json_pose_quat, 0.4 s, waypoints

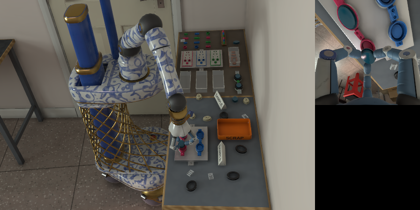R 317 -419 810, 0 1 -100, 50 -87 -1, 30, tips 0 -23 132, 20 11 133, -19 11 133. Base. Camera 453 -1505 2035, -14 73 -67, 99 10 -11
{"arm": {"position": [0.317, -0.419, 0.810], "rotation": [0.005, -0.966, -0.258, 0.001], "gripper": 0.030, "thumb": [0.000, -0.023, 0.132], "index": [0.020, 0.011, 0.133], "middle": [-0.019, 0.011, 0.133]}, "base": [0.000, 0.000, 0.000]}

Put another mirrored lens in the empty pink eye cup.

{"arm": {"position": [0.320, -0.413, 0.792], "rotation": [0.002, -0.965, -0.263, -0.002], "gripper": 0.015, "thumb": [0.000, -0.018, 0.130], "index": [0.012, 0.007, 0.129], "middle": [-0.011, 0.007, 0.128]}}
